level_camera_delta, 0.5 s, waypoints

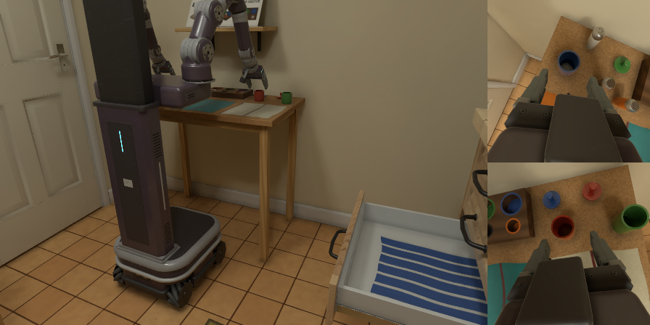R 69 296 1747, 26 77 57, 91 0 -42, 80. L -451 292 2008, 14 77 63, 98 1 -22, 78. Base. Camera 1167, -1 38 92, 100 2 0

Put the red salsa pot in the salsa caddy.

R500507526502496500500 L504506525501499499503 B500500500
